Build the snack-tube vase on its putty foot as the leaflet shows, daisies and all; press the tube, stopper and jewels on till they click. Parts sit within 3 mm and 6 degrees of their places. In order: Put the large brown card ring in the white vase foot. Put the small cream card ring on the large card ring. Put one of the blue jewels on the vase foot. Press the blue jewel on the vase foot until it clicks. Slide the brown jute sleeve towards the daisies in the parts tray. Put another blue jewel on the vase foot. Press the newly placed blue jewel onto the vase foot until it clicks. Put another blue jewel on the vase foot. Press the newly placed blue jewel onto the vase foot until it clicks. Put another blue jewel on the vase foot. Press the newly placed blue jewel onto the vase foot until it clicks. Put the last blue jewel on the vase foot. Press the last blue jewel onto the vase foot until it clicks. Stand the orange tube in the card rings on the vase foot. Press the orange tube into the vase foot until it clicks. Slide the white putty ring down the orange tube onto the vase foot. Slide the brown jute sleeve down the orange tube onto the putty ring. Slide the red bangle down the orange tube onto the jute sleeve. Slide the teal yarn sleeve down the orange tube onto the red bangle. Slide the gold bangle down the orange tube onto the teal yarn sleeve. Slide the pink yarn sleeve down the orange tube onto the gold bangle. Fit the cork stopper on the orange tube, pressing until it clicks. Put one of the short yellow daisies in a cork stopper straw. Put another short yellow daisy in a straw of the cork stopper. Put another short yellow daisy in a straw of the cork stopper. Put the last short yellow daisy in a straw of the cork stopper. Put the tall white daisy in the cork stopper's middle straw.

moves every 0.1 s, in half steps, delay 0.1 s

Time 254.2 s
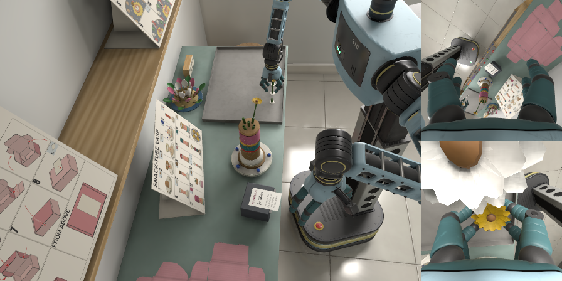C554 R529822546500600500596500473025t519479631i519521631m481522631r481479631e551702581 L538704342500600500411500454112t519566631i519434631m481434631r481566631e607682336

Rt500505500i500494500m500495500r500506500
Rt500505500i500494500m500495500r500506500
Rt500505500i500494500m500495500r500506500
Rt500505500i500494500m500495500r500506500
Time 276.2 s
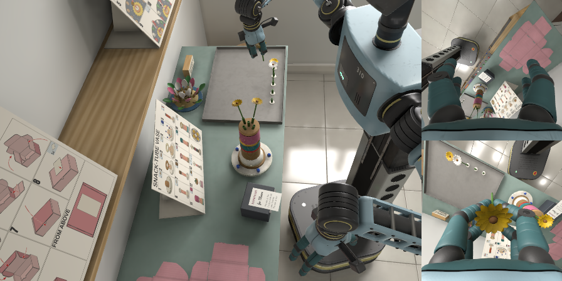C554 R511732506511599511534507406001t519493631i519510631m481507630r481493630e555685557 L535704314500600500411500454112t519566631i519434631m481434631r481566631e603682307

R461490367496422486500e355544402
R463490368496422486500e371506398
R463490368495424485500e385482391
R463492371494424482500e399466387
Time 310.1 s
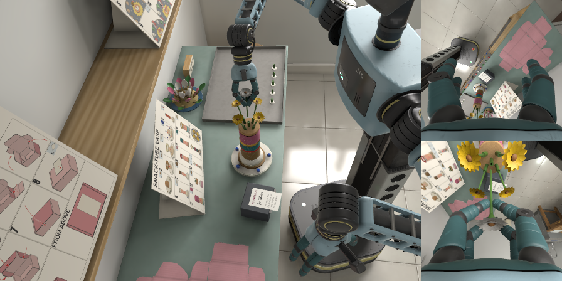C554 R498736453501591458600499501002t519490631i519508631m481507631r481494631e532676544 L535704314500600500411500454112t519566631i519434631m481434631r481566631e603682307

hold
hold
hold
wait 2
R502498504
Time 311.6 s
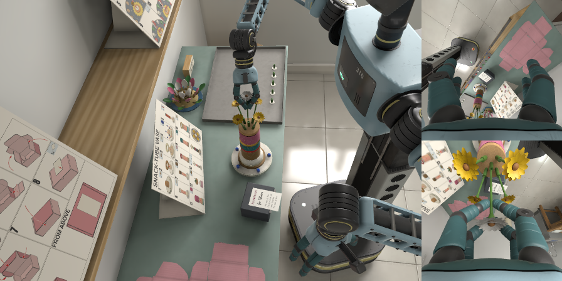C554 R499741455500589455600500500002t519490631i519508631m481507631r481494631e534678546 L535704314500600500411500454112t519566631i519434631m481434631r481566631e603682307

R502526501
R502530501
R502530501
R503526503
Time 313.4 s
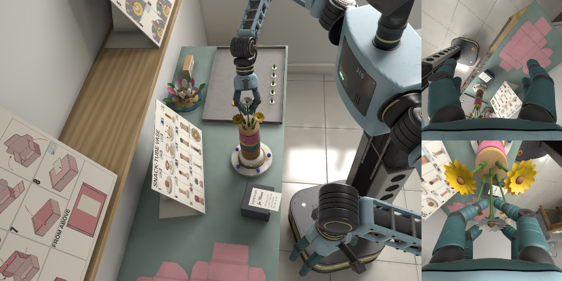C554 R499749455500589455600500500010t519486631i519512631m481511631r481489631e533679546 L535704314500600500411500454112t519566631i519434631m481434631r481566631e603682307

hold
hold
hold
hold
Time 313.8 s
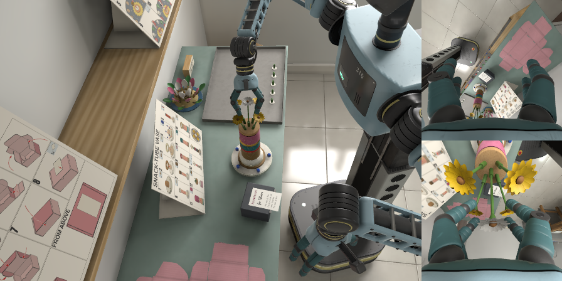C554 R499749455500589455600500501049t519467631i519532632m481532632r481468631e533679546 L535704314500600500411500454112t519566631i519434631m481434631r481566631e603682307

hold
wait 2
R503472503
R502442504
R503418515
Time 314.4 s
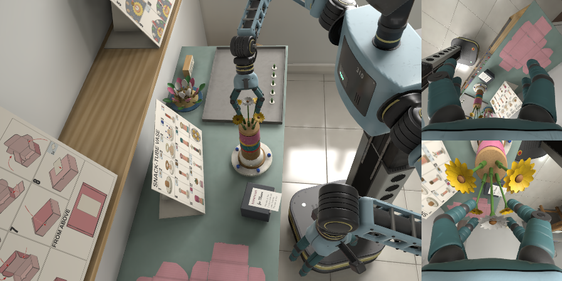C554 R499746455500589455600500500050t519467631i519533632m481533631r481467631e533679546 L535704314500600500411500454112t519566631i519434631m481434631r481566631e603682307

R502410531
R502416559
R500428589
R500446613
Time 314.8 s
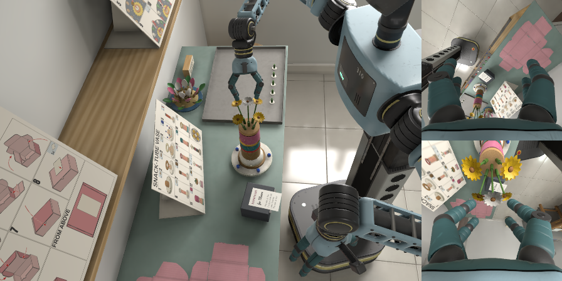C554 R499732461499589455600501500050t519467631i519533631m481533631r481467631e539678550 L535704314500600500411500454112t519566631i519434631m481434631r481566631e603682307

R504460627
R516468632
R530472631
R547472624e599562519
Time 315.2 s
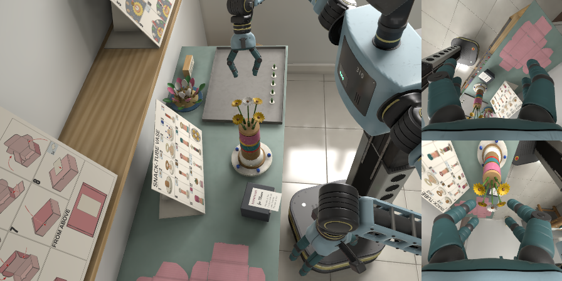C554 R500725481499589454600501500050t519467631i519533631m481533631r481467631e554685557 L535704314500600500411500454112t519566631i519434631m481434631r481566631e603682307

R563472617
R579472607
R590476598
R592484589
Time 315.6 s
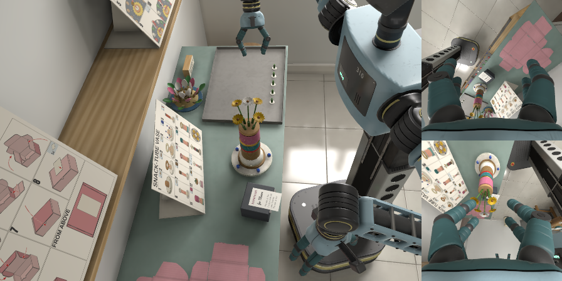C554 R510720501499589454600501500050t519467631i519533631m481533631r481467631e572696560 L535704314500600500411500454112t519566631i519434631m481434631r481566631e603682307

R588498578e598532481
R568520558e587510482
R546534539e570490486
R524530521e543486492
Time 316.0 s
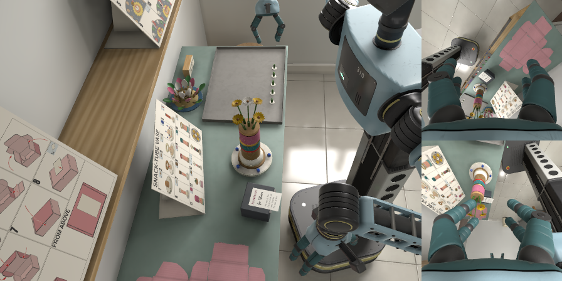C554 R523720513499589454600501500050t519467631i519533631m481533631r481467631e589703557 L535704314500600500411500454112t519566631i519434631m481434631r481566631e603682307

R511518509
R503506503503500500500
R502502501
hold
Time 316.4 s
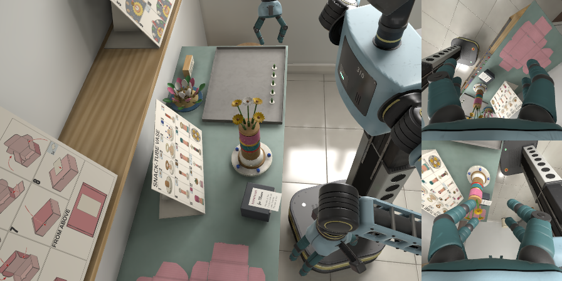C554 R525723514500589455600501500050t519467631i519533631m481533631r481467631e595701556 L535704314500600500411500454112t519566631i519434631m481434631r481566631e603682307

hold
hold
hold
hold
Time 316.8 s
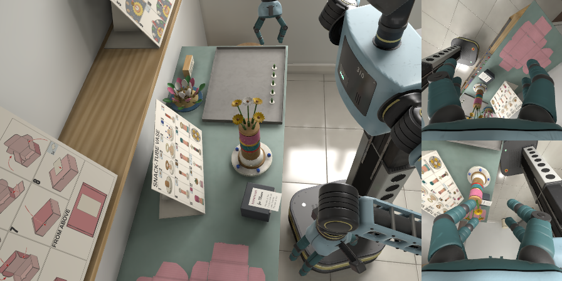C554 R525724515500589455600501500050t519467631i519533631m481533631r481467631e595701556 L535704314500600500411500454112t519566631i519434631m481434631r481566631e603682307

R503500500
hold
hold
hold
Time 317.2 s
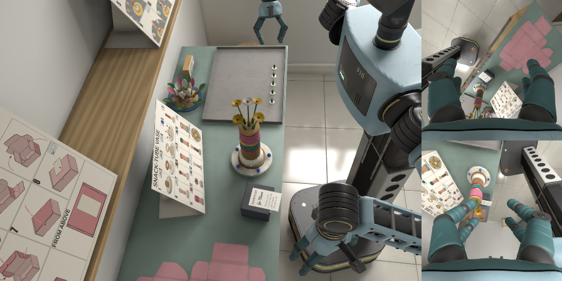C554 R525724514500589455600501500050t519467631i519533631m481533631r481467631e595701556 L535704314500600500411500454112t519566631i519434631m481434631r481566631e603682307

done
